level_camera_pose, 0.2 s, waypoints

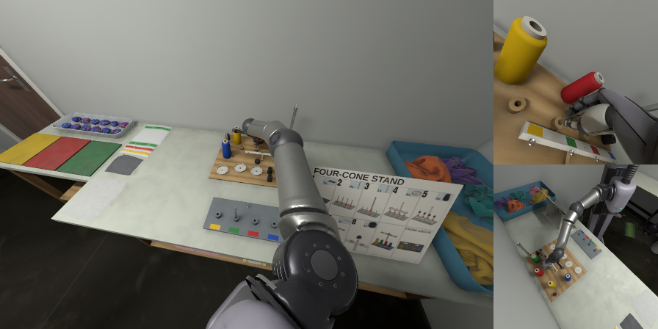R 52 597 672, 0 100 0, 50 0 87, 0, tips 12 33 105, 20 46 105, 5 46 105, -8 34 55. Base. Head -45 49. Camera 655, 0 75 66, 100 0 0
R513649418500600500550500587000t500500500i500500500m500500500r500500500 B500500500 E500500

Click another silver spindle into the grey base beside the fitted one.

R513649418500600500551500586000t501509498i500500499m499498498r500500498 E504499
